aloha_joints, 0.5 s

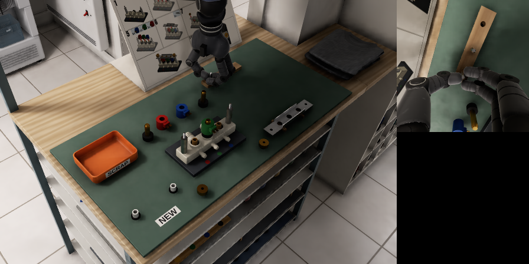R joints 112 25 -128 86 -66 20 -45, 883 -216 27, 1 -6 -100, -98 -22 1, 0, tips 0 -12 159, 15 11 160, -15 7 159. Torso joints 605. Base. Camera 298 534 785, 44 -54 -72, -75 -66 4
[1.960, 0.433, -2.239, 1.492, -1.154, 0.345, -0.779, 0.00, 0.000, -0.012, 0.159, 0.015, 0.011, 0.160, -0.015, 0.007, 0.159, 0.605, 0.000, 0.000, 0.000]

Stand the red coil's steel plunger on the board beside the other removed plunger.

[1.954, 0.434, -2.239, 1.492, -1.150, 0.339, -0.778, 0.00, 0.000, -0.011, 0.158, 0.015, 0.010, 0.160, -0.015, 0.007, 0.159, 0.605, 0.000, 0.000, 0.000]
